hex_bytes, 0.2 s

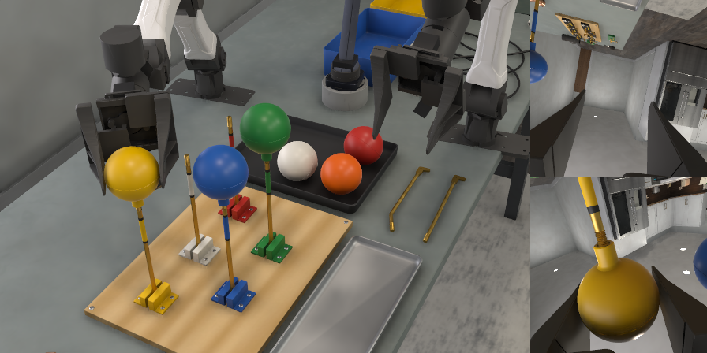R -203 589 776, 13 0 -99, 99 -1 13, 75. L 165 574 837, -46 40 -79, 87 1 -50, 75. Camera 842, -3 60 80, 100 4 0

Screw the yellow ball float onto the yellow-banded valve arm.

8017F56A67F580280101D8008007FF80080080000E
